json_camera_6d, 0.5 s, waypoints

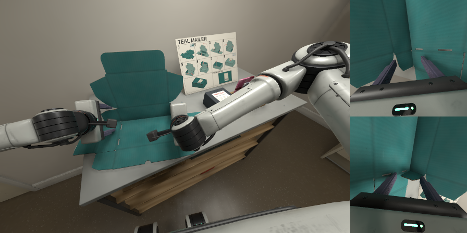R -4 5 511, -13 -13 98, -11 -98 -14, 82. L -283 12 506, -12 -3 99, 12 99 5, 87. Base. Head -10 46. Camera 421, 0 -70 -72
{"right": {"position": [-0.004, 0.005, 0.511], "rotation": [-0.986, 0.125, -0.111, -0.109, -0.984, -0.139], "gripper": 0.082}, "left": {"position": [-0.283, 0.012, 0.506], "rotation": [0.985, -0.128, 0.119, 0.124, 0.991, 0.047], "gripper": 0.087}, "base": [0.000, 0.000, 0.000], "head": [-0.175, 0.801]}

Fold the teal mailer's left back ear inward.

{"right": {"position": [-0.005, 0.015, 0.522], "rotation": [-0.986, 0.121, -0.114, -0.107, -0.986, -0.124], "gripper": 0.083}, "left": {"position": [-0.281, 0.012, 0.484], "rotation": [0.986, -0.123, 0.112, 0.123, 0.992, 0.003], "gripper": 0.093}, "base": [0.000, 0.000, 0.000], "head": [-0.172, 0.801]}
